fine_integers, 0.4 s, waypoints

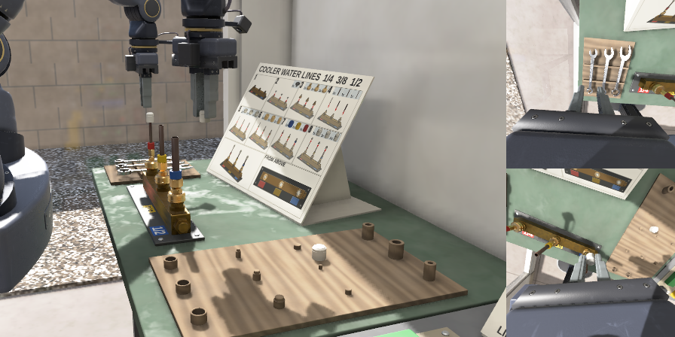R 436 44 992, 0 -1 -100, 48 -88 0, 17. L 409 492 949, -1 0 -100, 0 -100 0, 24. Base. Camera 195 -843 1131, 34 91 -26, 94 -35 1
43629,4431,99202,30393,7788,-96,1740,40919,49236,94900,31405,-60,-92,2408,0,0,0

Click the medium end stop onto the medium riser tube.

38518,14609,100797,30453,7799,-38,1149,40919,49215,94920,31410,-65,-103,2408,1,-13,-2
